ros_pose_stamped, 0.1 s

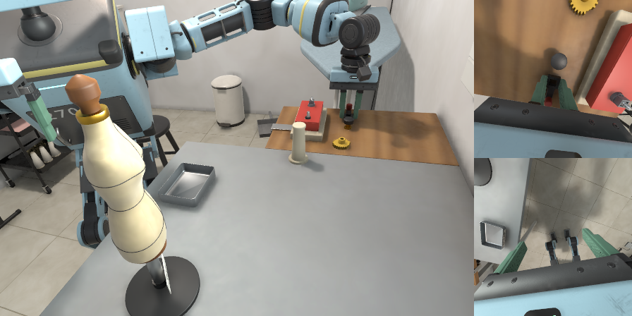R 499 5 192, 0 0 -100, 0 -100 0, 110. L 341 722 22, 4 -3 -100, -52 -86 0, 24. Base. Camera 1003 292 410, -82 14 -56, 23 97 -10
right_pose: {position: {x: 0.4986, y: 0.0049, z: 0.1919}, orientation: {x: 1.000, y: 0.000, z: 0.000, w: 0.000}}
right_gripper: {position: 0.1100}
left_pose: {position: {x: 0.3411, y: 0.7221, z: 0.0216}, orientation: {x: 0.963, y: -0.268, z: 0.024, w: 0.008}}
left_gripper: {position: 0.0236}
base: {forward: 0.0000, left: 0.0000, turn_left: 0.000}

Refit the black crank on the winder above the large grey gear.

right_pose: {position: {x: 0.4986, y: 0.0047, z: 0.1919}, orientation: {x: 1.000, y: 0.000, z: 0.000, w: 0.000}}
left_pose: {position: {x: 0.3378, y: 0.7151, z: 0.0453}, orientation: {x: 0.963, y: -0.268, z: 0.004, w: 0.004}}
left_gripper: {position: 0.0179}
base: {forward: 0.0000, left: 0.0002, turn_left: 0.000}
